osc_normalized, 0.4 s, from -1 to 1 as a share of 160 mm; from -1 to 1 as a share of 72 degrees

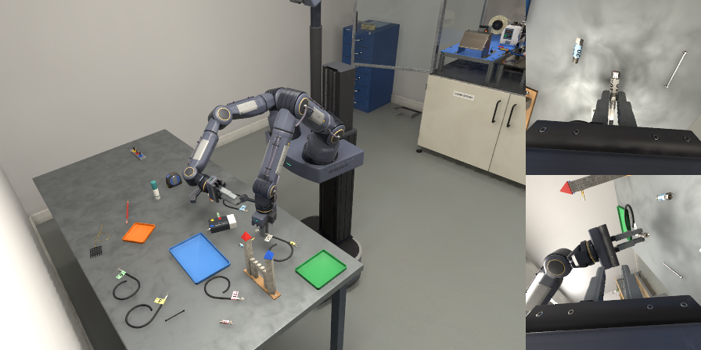R 535 206 154, -40 89 -19, -12 -26 -96, 24. L 485 340 52, 5 -8 -100, -88 -48 0, 11. Base. Camera 1006 1360 1070, -39 -74 -55, -86 51 -8

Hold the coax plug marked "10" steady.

[-0.010, 0.016, -0.006, 0.000, 0.000, 0.000, 0.56, 0.012, -0.130, 0.422, -0.093, -0.039, -0.050, 1.00, 0.000, 0.000, 0.000]
